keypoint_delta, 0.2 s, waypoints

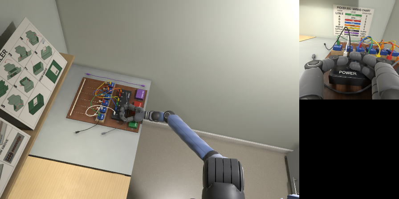R -30 1494 859, -98 13 15, 15 -3 99, 3, tips 0 -14 159, 15 10 161, -15 12 161. Base. Camera 1557, 10 83 55, 99 -12 0

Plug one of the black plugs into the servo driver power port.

R500502500501501505500501496t500518487i500485490m500483490 B500500500
